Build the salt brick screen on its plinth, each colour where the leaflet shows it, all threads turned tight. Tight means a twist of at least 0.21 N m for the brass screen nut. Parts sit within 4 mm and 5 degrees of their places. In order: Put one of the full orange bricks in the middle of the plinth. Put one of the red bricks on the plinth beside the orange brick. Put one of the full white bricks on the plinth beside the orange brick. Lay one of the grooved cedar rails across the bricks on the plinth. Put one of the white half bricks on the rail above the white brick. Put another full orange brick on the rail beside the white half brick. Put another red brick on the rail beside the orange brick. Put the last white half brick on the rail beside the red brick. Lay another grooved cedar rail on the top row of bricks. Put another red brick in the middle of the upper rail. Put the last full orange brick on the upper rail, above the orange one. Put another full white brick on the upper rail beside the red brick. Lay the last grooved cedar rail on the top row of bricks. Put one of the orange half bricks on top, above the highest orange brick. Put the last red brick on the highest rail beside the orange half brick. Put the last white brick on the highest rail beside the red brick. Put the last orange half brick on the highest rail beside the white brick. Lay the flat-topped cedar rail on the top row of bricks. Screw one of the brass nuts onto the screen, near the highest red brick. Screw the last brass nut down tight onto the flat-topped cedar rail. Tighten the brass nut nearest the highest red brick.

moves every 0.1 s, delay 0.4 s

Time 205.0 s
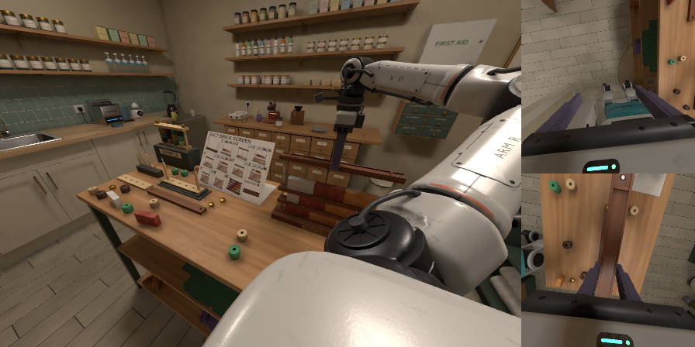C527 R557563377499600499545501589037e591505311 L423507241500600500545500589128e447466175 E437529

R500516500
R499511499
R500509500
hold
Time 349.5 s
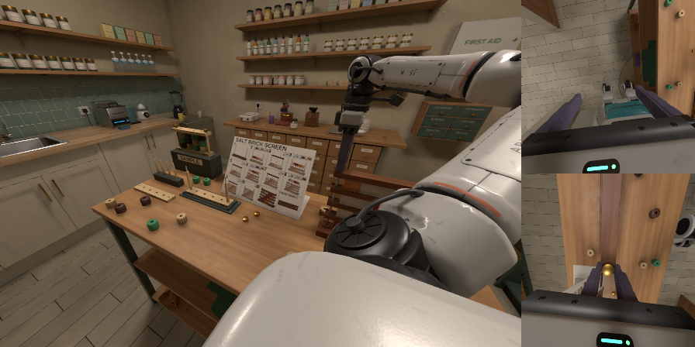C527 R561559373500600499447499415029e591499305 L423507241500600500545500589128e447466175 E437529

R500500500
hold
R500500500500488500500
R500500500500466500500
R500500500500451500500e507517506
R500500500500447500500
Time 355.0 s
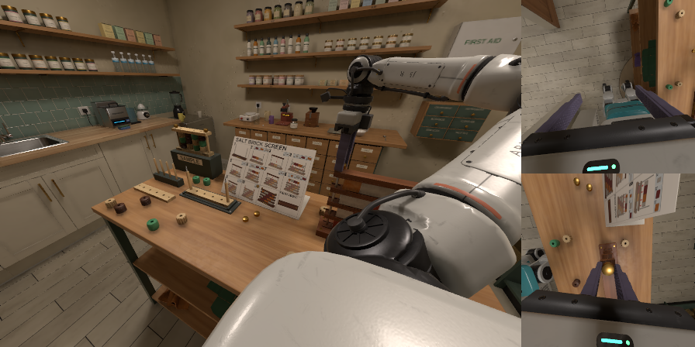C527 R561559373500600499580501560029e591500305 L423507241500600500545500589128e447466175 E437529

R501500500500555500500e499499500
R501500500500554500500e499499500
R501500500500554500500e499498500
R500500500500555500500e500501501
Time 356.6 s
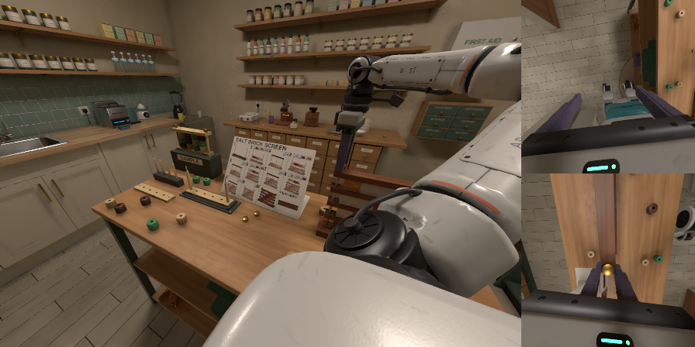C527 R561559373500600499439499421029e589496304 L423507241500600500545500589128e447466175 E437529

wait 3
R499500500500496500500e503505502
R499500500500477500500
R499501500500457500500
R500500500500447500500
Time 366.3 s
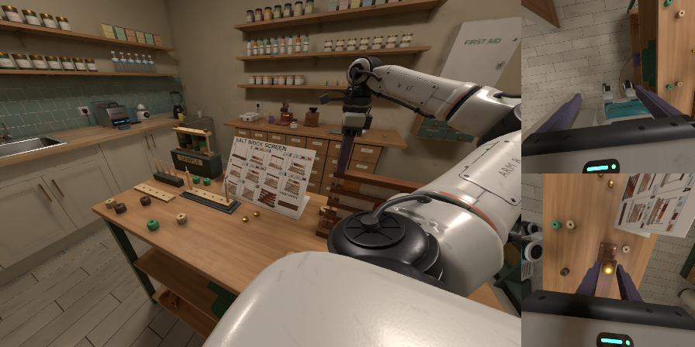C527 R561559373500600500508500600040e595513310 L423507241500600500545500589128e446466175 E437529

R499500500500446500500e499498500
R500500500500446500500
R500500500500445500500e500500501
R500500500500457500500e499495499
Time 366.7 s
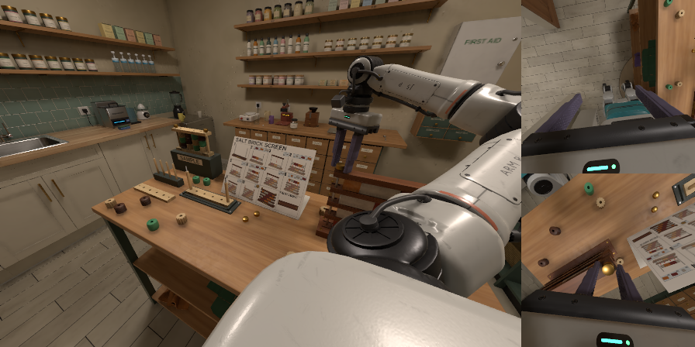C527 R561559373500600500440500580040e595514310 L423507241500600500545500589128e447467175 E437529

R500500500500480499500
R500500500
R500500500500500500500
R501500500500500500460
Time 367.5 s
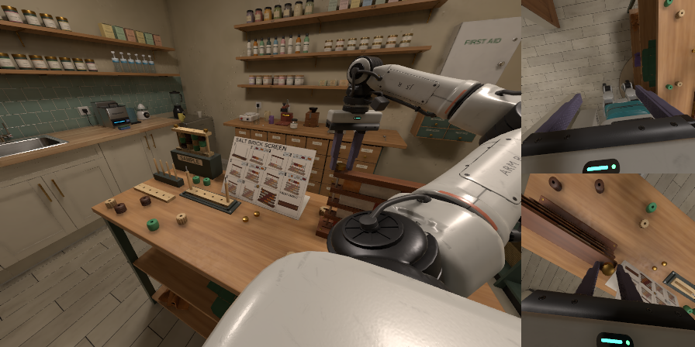C527 R561559373500600499400500503040e595513310 L423507241500600500545500589128e446466175 E437529

hold
hold
hold
R500500500500512500500
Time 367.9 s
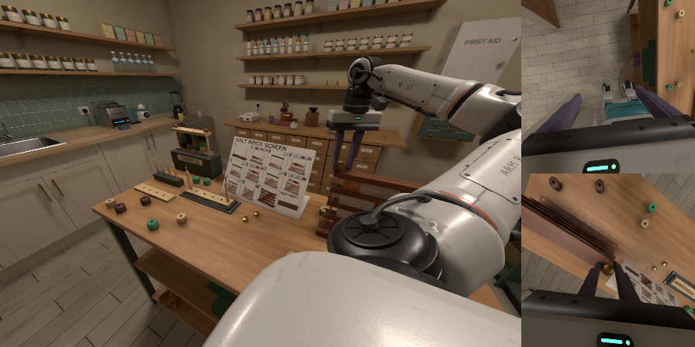C527 R561559373500600499400500503029e595513310 L423507241500600500545500589128e447466175 E437529

R501500500500534500500
R501500500500550500500
R501500500500554500500
R501500500500555500500
R501500500500555500500
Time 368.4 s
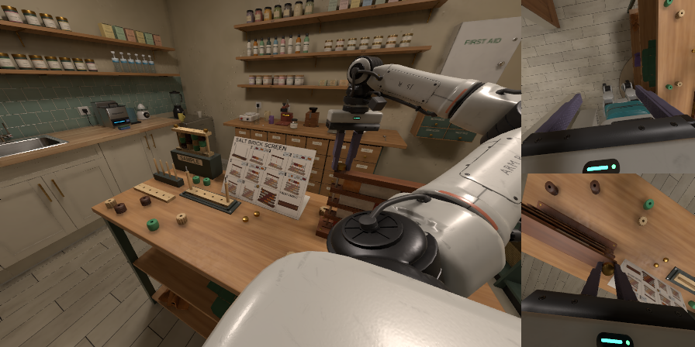C527 R561559373500600500404500526029e595511309 L423507241500600500545500589128e447466175 E437529

R501500500500555500500
R501500500500555500500e495488495
R501500500500555500500e497494498
R501500500500554500500e499497499
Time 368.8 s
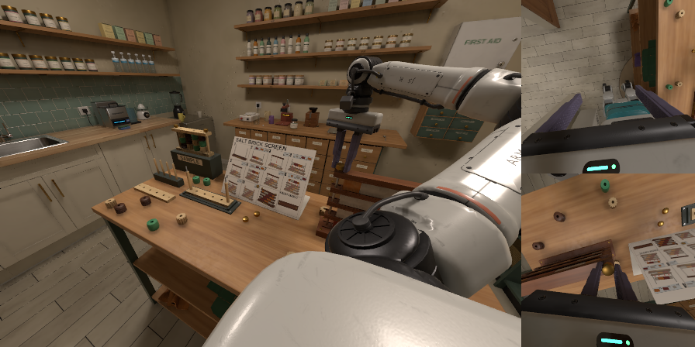C527 R561559373500600499454500589029e593504307 L423507241500600500545500589128e447466175 E437529

R501500500500554500500e499498499
R501500500500555500500e501502500
R501500500500555500500e501501500
R501500500500555500500e501502501
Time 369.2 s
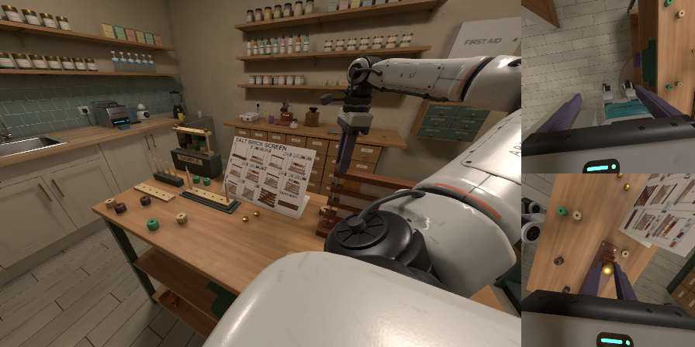C527 R561559373500600499543501590029e591501305 L423507241500600500545500589128e447467175 E437529

R501500500500555500500e499498499
R501500500500555500500e500500500
R501500500500555500500e501501500
R501500500500554500500e500500500
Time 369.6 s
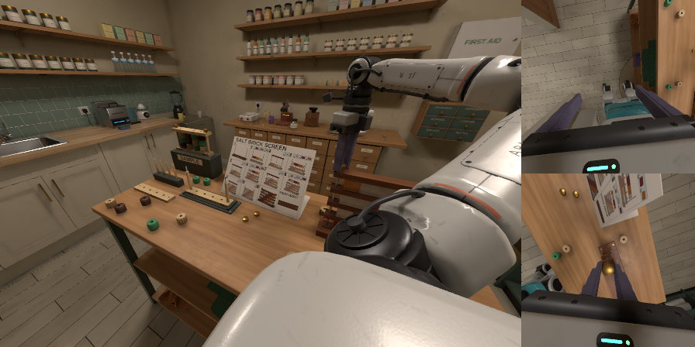C527 R561559373500600499596500530029e591501306 L423507241500600500545500589128e447466175 E437529

R500500500500554500500e499499499
R500500500500555500500e499499499
R500500500500555500500e501501500
R500500500500555500500e501500500
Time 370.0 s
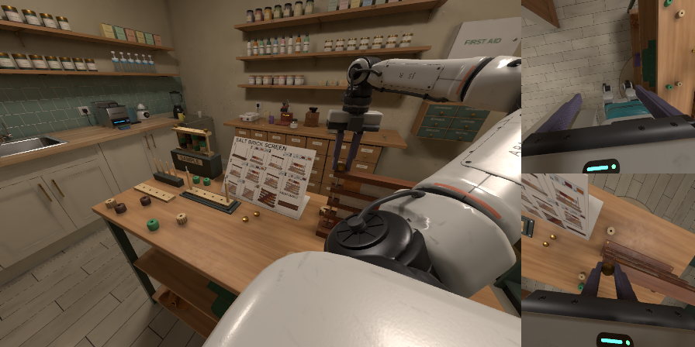C527 R561559373500600499587500450029e591501306 L423507241500600500545500589128e447466175 E437529

R500500500500555500500e501502500
R500500500500555500500e499498499
R500500500500554500500e500499499
R500500500500554500500e498495498
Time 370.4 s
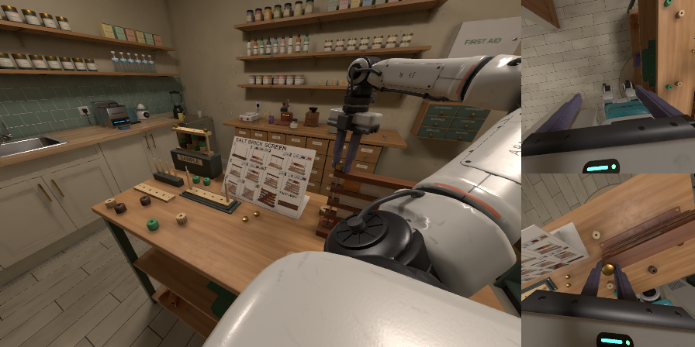C527 R561560373500600499532499405029e591501306 L423507241500600500545500589128e447466175 E437529

R500500500500543500500
R500500500500521500500
hold
hold
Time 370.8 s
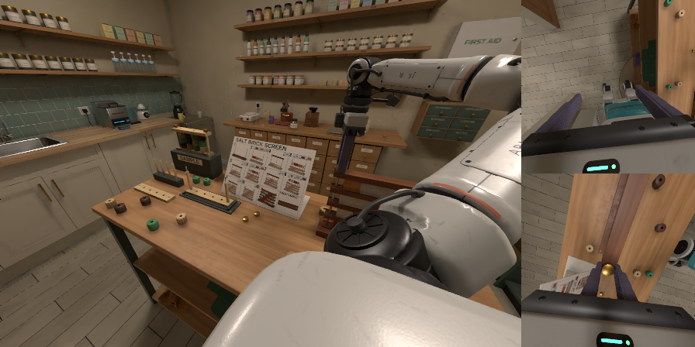C527 R561560373500600499453499412029e591500305 L423507241500600500545500589128e446466175 E437529

R500500500500500500511
hold
hold
hold
R500500500500496500500
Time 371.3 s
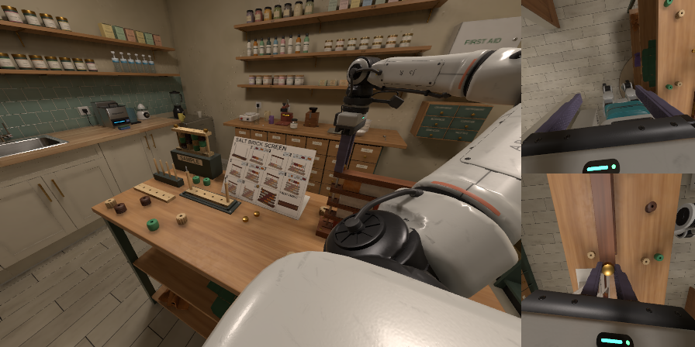C527 R561560373500600499437499422029e590498305 L423507241500600500545500589128e447466175 E437529

R500500500500477500500
R500500500500456500500
R500500500500447500500e509520507
R500500500500446500500
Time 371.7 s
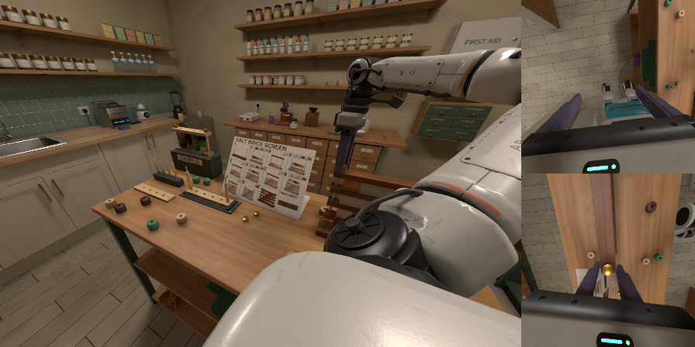C527 R561560373500600499442499418040e590498305 L423507241500600500545500589128e447466175 E437529

R500500500500445500500
R500500500500445500500
R500500500500445500500e505518506
R500500500500445500500
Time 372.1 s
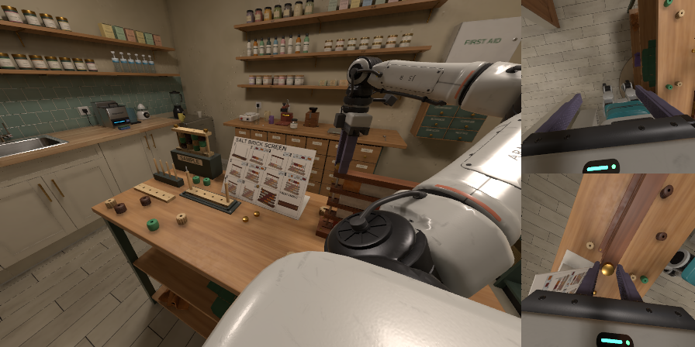C527 R561560373500600499507499400040e593505307 L423507241500600500545500589128e446466175 E437529

R500500500500445500500
R500500500500445500500e500501501
R500500500500445500500
R501500500500446500500e500500500
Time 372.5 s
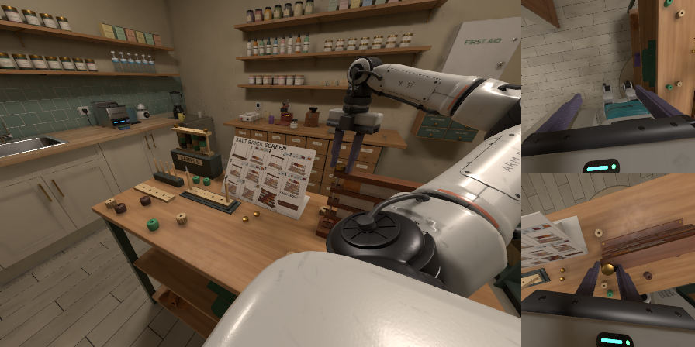C527 R561559373500600499578500438040e595512310 L423507241500600500545500589128e446466175 E437529

R500501500501446500500e500499499
R500500500500445500500
R500500500500445500500e500499499
R500500500500445500500
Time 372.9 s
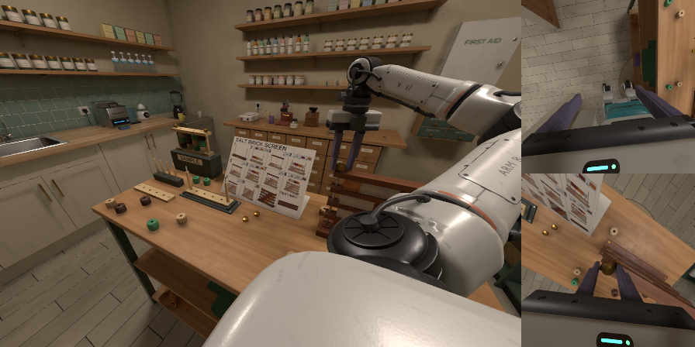C527 R561559373500600499597500525040e595513311 L423507241500600500545500589128e447466175 E437529

R500500500500445500500e501500498
R500500500500445500500e500499500
R501500500500445500500
R500500500500445500500e500499499
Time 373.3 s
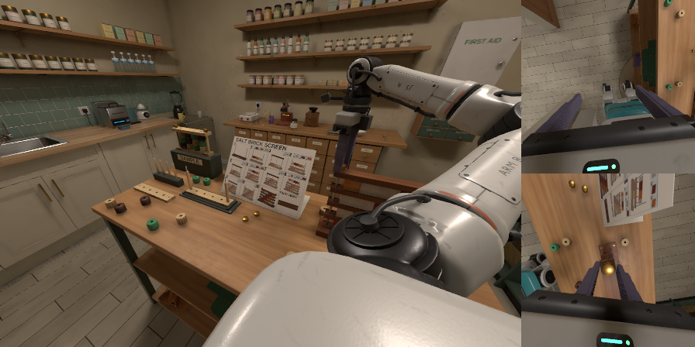C527 R561559373500600499546500589040e595513310 L423507241500600500545500589128e447466175 E437529

R500500500500445500500
R500500500500445500500e499497499
R499500500500445500500
R500500500500446500500e499497500
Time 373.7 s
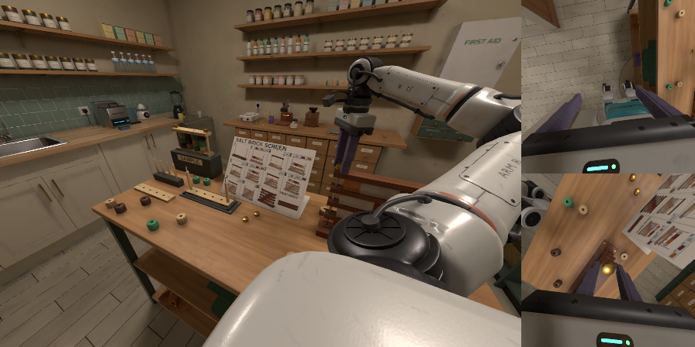C527 R561560373500600500466500594040e595514310 L423507241500600500545500589128e446466175 E437529

R500500500500445500500e500497498
R501500500500449500500
R500500500500468500500
hold
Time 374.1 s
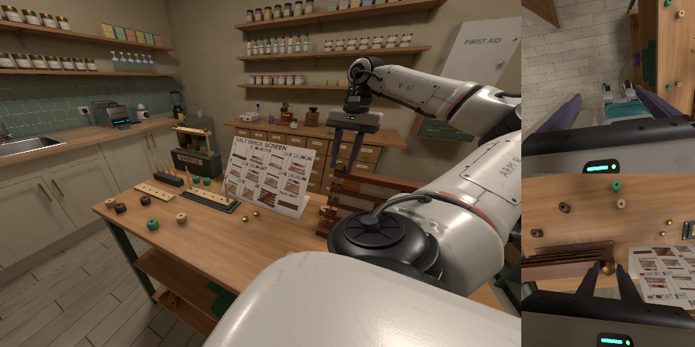C527 R561560373499600499408500539040e595513310 L423507241500600500545500589128e447467175 E437529

R500500500500498499500
R500500500500500499460
hold
hold
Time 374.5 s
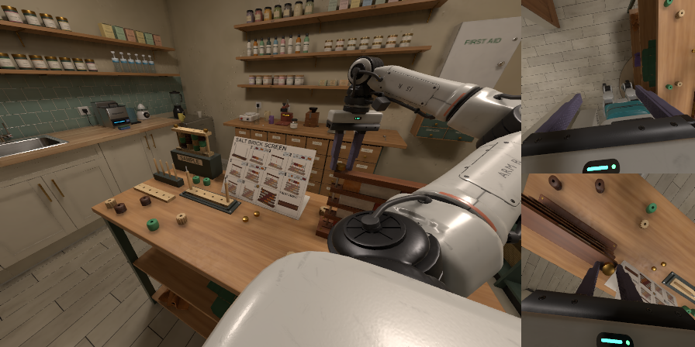C527 R561560373499600499400499501040e596515311 L423507241500600500545500589128e446466175 E437529

hold
hold
hold
R500500500500504500500
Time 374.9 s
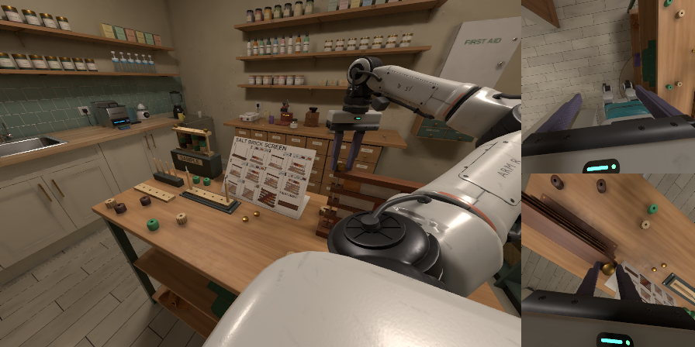C527 R561560373500600499400500501029e595514311 L423507241500600500545500589128e447466175 E437529

R500500500500523500500
R501500500500543500500
R501500500500553500500
R501500500500555500500
R500500500500554500500
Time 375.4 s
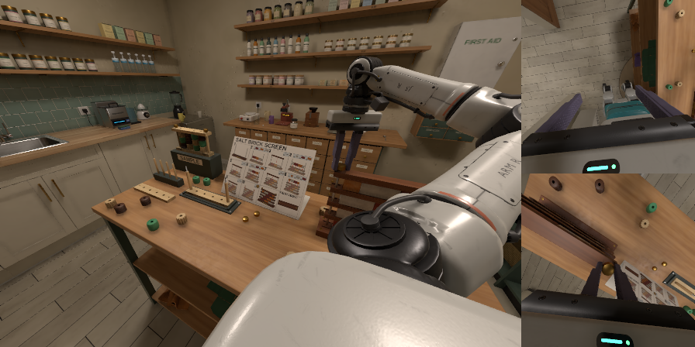C527 R561560373500600499401500515029e595513310 L423507241500600500545500589128e446466175 E437529

R500500500500554500500
R500500500500555500500
R500500500500555500500
R500500500500555500500e496491496
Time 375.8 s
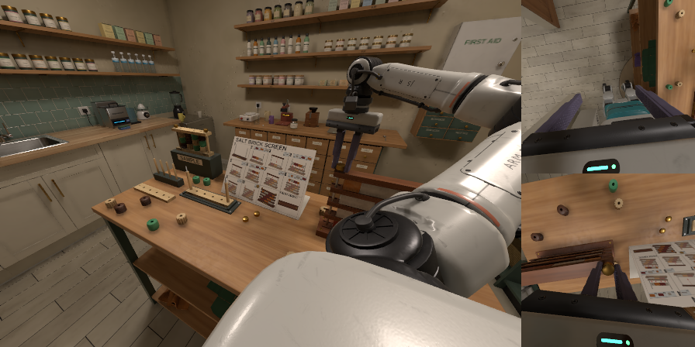C527 R561560373500600499443500582029e594507308 L423507241500600500545500589128e447466175 E437529

R500500500500555500500e498496499
R500500500500554500500e501502501
R500500500500554500500e499498500
R500500500500555500500e500500500
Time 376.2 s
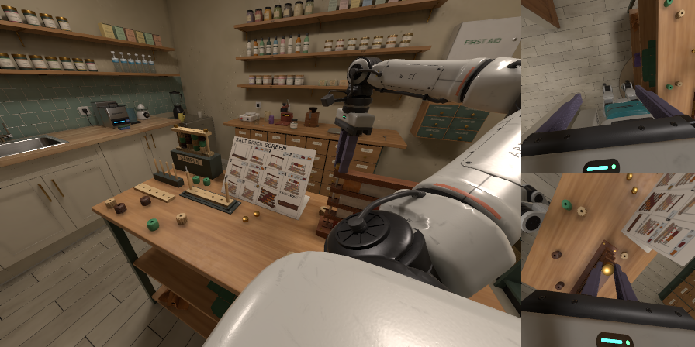C527 R561560373500600499522501598029e591501306 L423507241500600500545500589128e447466175 E437529

R500500500500555500500e500500500
R501500500500555500500e500500500
R501500500500555500500e501502501
R501500500500555500500e500500500
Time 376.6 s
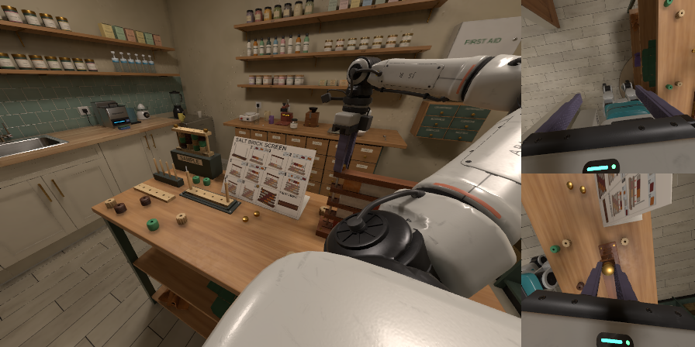C527 R561560373500600499586500551029e591501305 L423507241500600500545500589128e447466175 E437529

R500500500500554500500e499499500
R500499500500554500500e499498500
R501499500500555500500e501502501
R501499500500555500500e500500500
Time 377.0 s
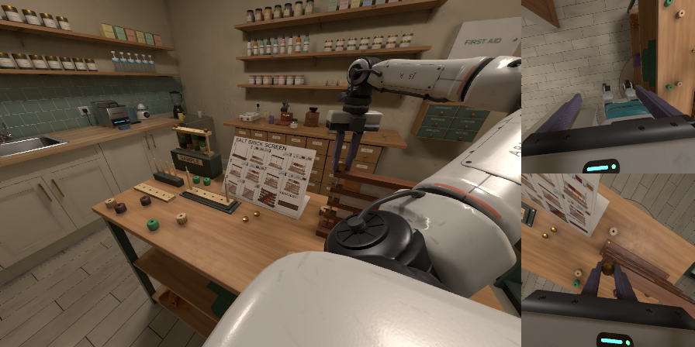C527 R561560373500600499592500461029e591501305 L423507241500600500545500589128e447466175 E437529

R501499500500555500500e500501500
R501499500500555500500e499498500
R501499500500555500500e500499500
R501499500500555500500
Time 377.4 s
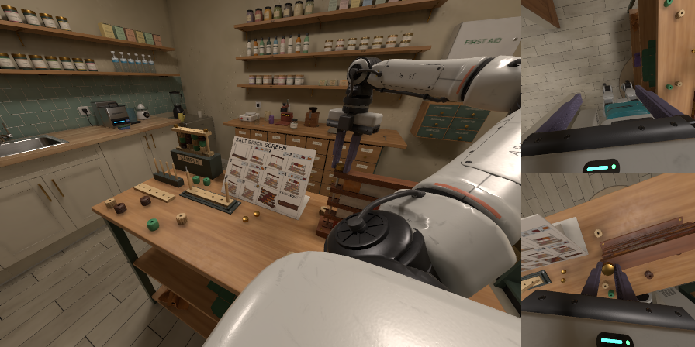C527 R561560373500600499535499406029e591501305 L423507241500600500545500589128e447466175 E437529

R501499500500551500500e493487496
R501499500500532500500
R501499500500512500500
hold
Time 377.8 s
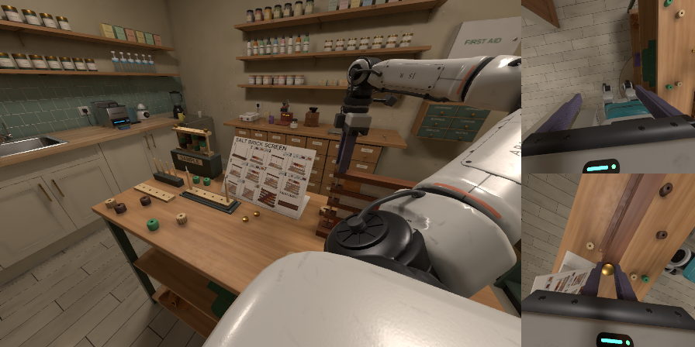C527 R561560373499600499464499407029e591499305 L423507241500600500545500589128e447466175 E437529

hold
R501499500500500500511
hold
hold
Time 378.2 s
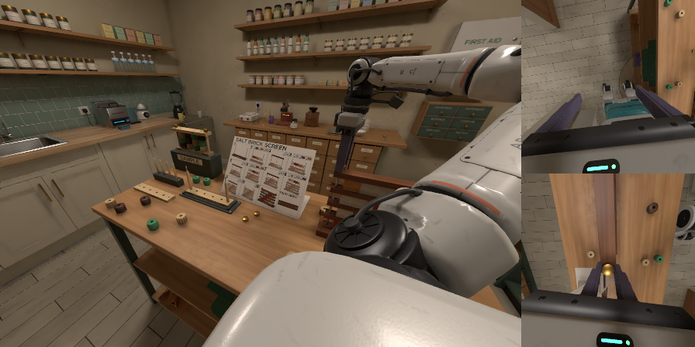C527 R561560373500600500439499421029e589497304 L423507241500600500545500589128e447466175 E437529

hold
R499500499500497500500
R499500500500480500500
R500500500500462500500
R500501500500454500500
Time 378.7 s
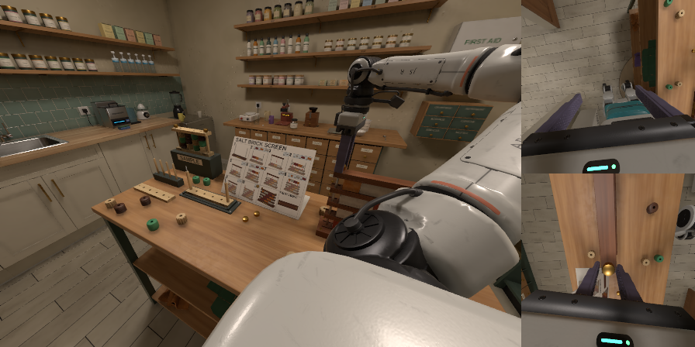C527 R561559373500600500439499421040e589497304 L423507241500600500545500589128e446466175 E437529

R500501500500453500500e507517507
R500500500500453499500
R500500500500453499500
R500500500500453500500e505515507
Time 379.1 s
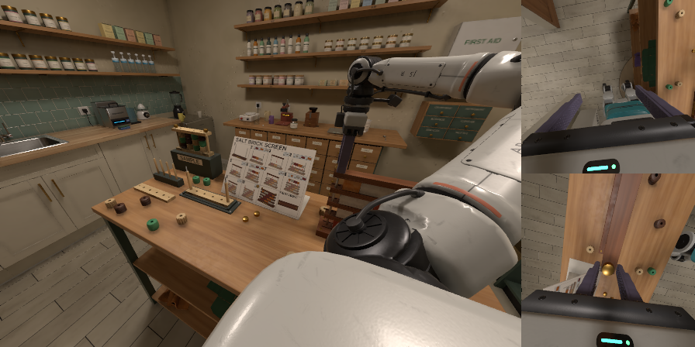C527 R561560373499600500490499400040e591501305 L423507241500600500545500589128e446466175 E437529

R500500500500453500500
R500500500500453500500
R499500500500456500500
R500500500500472500500
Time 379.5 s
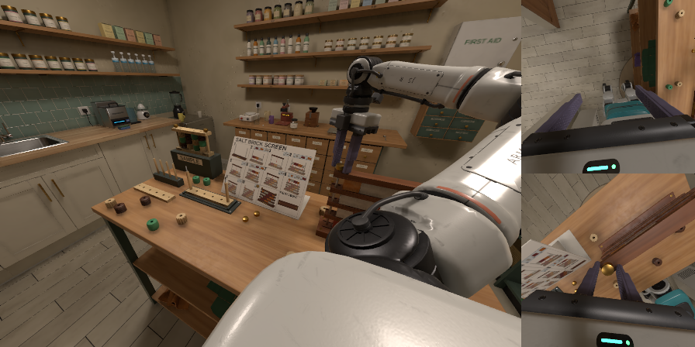C527 R561560373500600499558500418040e594508308 L423507241500600500545500589128e447467175 E437529

hold
hold
R500500500500500500460
hold
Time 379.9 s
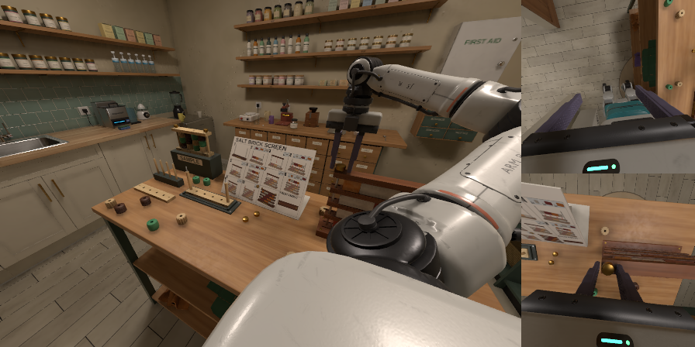C527 R561560373500600499590500456040e595512310 L423507241500600500545500589128e447466175 E437529

hold
hold
R501500500500504500500
R501500500500521500500e499498500
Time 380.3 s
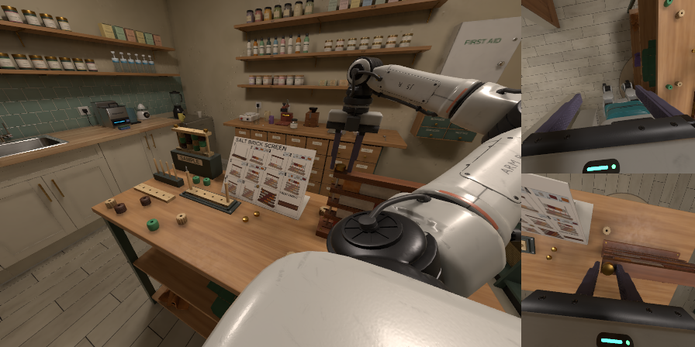C527 R561560373500600499591500458029e595512310 L423507241500600500545500589128e447466175 E437529

R501500500500538500500
R500500500500546500500
R500500500500548500500
R500500499500548500500
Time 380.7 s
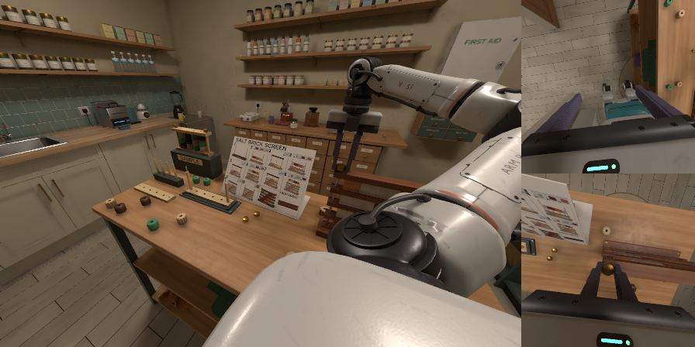C527 R561560373500600499584500446029e595512309 L423507241500600500545500589128e447466175 E437529

R500500499499548500500e495487496
R500500500499548500500
R500500500500549500500
R500500500500549500500e493485495
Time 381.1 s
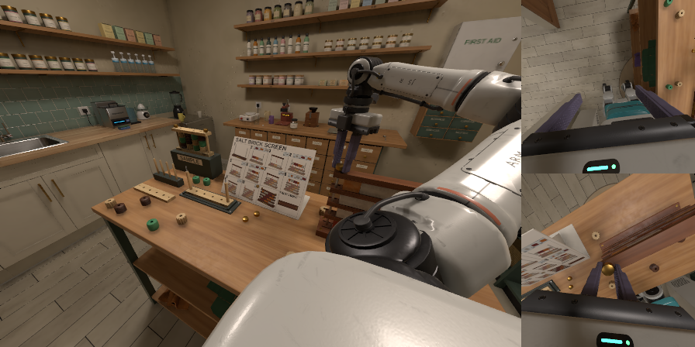C527 R561560373500600500522500402029e593505307 L423507241500600500545500589128e447466175 E437529

R500500500500545500500
R500499500500529500500
hold
hold
